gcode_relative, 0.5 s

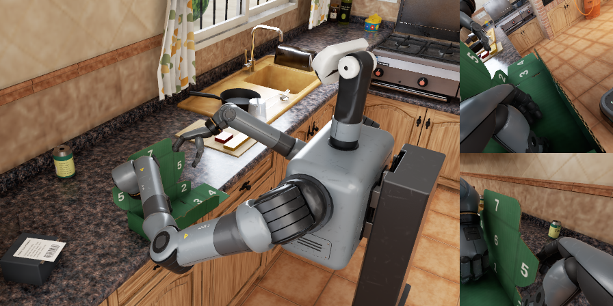R 619 -191 1030, -5 49 -87, 92 36 15, 46, tips 17 15 123, 26 78 125, 6 78 125, -15 79 121. L 574 16 921, -12 12 -99, 4 99 12, 31, tips 17 -23 124, 26 -70 125, 6 -70 124, -15 -71 121. Base. Camera -200 928 1866, 43 -75 -50, -85 -52 4

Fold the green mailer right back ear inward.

T1 G91 G1 X-2.2 Y-10.9 Z-56.6 A0.9 B1.6 C-17.5 S41.6
T1 M100 (thumb) 0.2 3.0 0.0
T1 M100 (index) 0.0 -1.5 0.0
T1 M100 (middle) 0.0 -1.2 -0.1
T1 M100 (ring) 0.2 -4.2 0.0
T2 G91 G1 X0.0 Y0.0 Z0.0 A0.0 B0.0 C0.0 S44.0
